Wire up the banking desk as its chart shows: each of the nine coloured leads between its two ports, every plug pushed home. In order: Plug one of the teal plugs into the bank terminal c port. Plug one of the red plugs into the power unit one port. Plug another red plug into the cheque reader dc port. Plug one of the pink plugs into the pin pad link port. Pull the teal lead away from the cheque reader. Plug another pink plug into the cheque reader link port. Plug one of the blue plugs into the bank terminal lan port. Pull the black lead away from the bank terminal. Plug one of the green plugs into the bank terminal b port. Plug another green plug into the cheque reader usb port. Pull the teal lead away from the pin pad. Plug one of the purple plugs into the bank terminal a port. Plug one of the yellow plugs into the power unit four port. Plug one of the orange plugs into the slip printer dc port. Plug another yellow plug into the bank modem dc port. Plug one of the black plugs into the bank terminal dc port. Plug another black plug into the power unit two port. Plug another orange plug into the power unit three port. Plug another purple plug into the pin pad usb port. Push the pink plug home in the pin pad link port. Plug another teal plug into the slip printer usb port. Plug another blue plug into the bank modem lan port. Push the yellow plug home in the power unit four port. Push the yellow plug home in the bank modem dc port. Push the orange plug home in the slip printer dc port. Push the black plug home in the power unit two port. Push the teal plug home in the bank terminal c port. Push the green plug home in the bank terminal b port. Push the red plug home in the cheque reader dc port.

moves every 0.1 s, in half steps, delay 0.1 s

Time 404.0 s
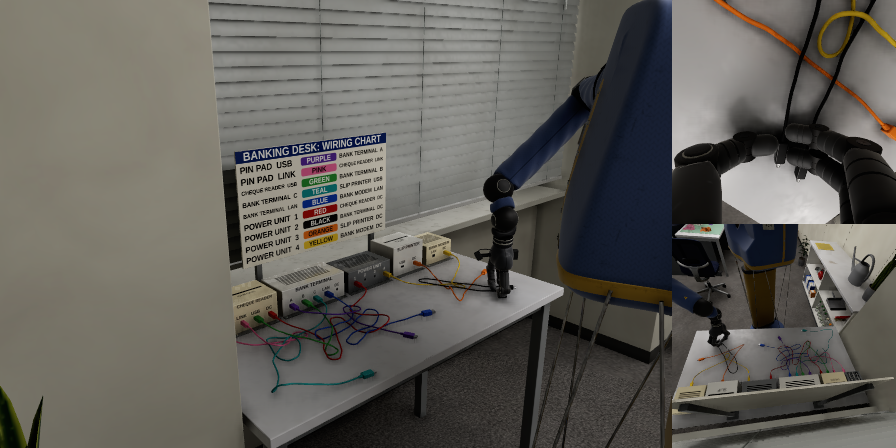C517 R628684643505598518502482598008t500482657i515510661m485514661e697530672

Rt500510496i500493495m500490495
Rt500515494i500490493m500486493
hold
hold
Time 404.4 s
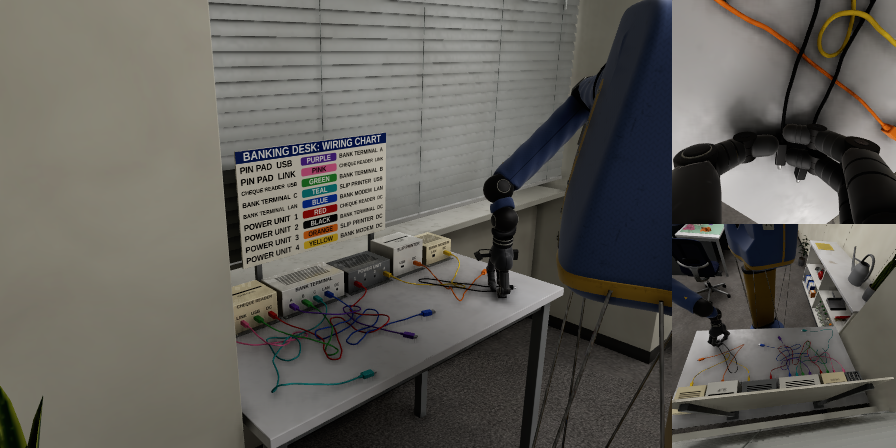C517 R628684643505598518502482598005t500483657i515508659m485512659e697530672

Rm500487494
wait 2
R501494498
R501482498
R500460497t500515492i500489494m500487493
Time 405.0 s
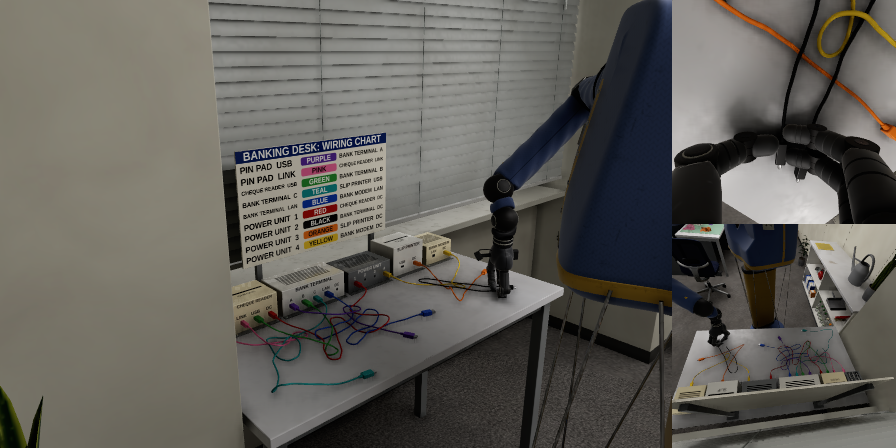C517 R628684643506598518502482598004t500483657i515508659m485512660e697530672

R498440496
R490428493501510498500
R479422492501524498500
R456424489500540500500
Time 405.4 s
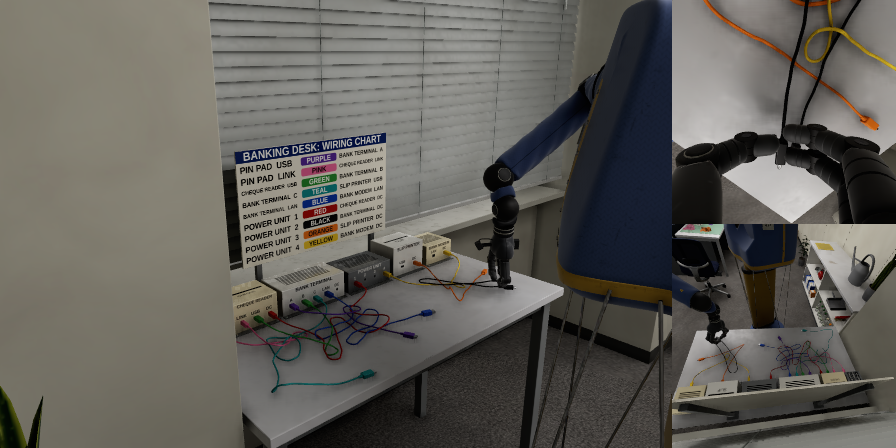C517 R627673642506598519505481598004t500483658i515508659m485512660e701528671

R441432488500554500500e431490518
R431442486500564497500
R426450485500570497500
R428460483500570497500
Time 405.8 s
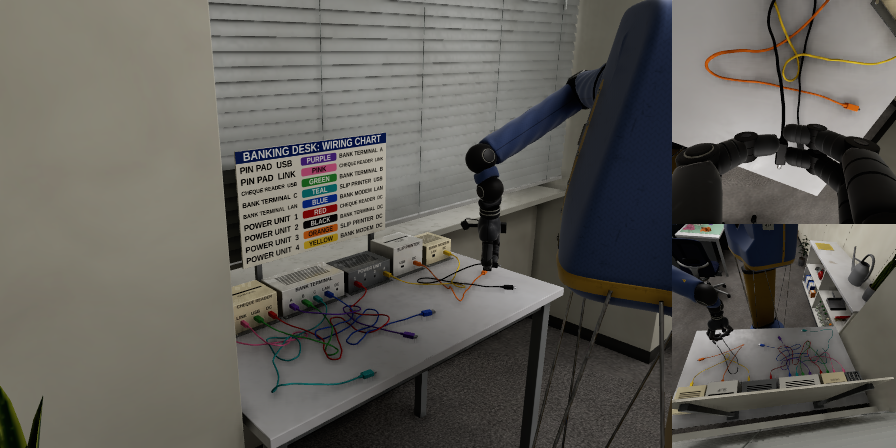C517 R616659640511598515540482590004t500483658i515508659m485512660e689525674

R428466483501570498500
R428470483501570498500
R428474483500570500500e425482507
R426478482500570500500
